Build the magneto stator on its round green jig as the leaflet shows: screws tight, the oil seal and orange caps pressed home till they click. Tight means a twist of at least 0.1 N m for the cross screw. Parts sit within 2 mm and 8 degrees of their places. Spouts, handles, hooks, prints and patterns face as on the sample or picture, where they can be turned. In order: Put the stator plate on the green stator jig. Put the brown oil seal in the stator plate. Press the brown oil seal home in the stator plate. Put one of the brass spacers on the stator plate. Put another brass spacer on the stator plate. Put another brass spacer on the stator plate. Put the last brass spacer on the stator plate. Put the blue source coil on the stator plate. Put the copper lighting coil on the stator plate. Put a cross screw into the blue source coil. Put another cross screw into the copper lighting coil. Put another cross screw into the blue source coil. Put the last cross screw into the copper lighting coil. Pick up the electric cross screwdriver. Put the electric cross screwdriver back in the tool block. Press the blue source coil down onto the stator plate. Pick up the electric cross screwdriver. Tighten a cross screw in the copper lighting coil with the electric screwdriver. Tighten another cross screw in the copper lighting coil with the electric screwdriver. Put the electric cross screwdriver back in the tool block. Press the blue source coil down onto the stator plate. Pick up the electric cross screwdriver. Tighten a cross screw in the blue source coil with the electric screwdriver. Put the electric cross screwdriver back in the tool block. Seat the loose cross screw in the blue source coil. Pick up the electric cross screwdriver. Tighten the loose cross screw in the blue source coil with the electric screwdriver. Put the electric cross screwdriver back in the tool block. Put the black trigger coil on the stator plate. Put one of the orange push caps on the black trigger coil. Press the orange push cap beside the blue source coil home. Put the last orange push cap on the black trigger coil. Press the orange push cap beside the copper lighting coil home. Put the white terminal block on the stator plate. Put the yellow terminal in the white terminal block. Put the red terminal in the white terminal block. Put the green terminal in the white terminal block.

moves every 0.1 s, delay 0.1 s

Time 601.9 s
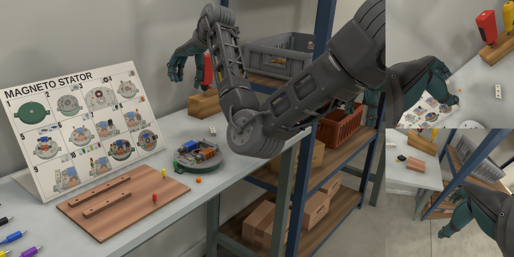C525 R624606507500600500474500597086t515496625i524597625m506598625r490540566e714538517 L494584524496600501568503427061t515491624i521415625m504415625r488415621e533587434

L501500518513499486500
L501500519512499486500
L502500519512500487500
L502501519513500487500
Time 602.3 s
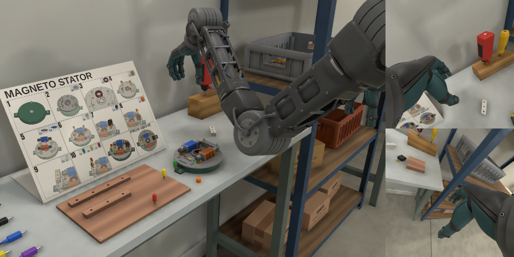C525 R624606507500600500474500597086t515496625i524597625m506598625r490540566e714538517 L495584533516597519569503428061t515491624i521415625m504415625r488415621e537588438

L502501518513500487500
L502501519513500487500
L502501519513500487500
L501502519513500486500
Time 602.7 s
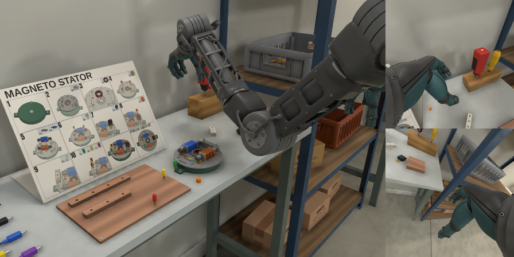C525 R624606507500600500474500597086t515496625i524597625m506598625r490540566e714538517 L497584541535586537570503428061t515491624i521415625m504415625r488415621e542589442

L502502519513500486500
L502502519513499487500
L502502519512499488500
L502503519512500487500
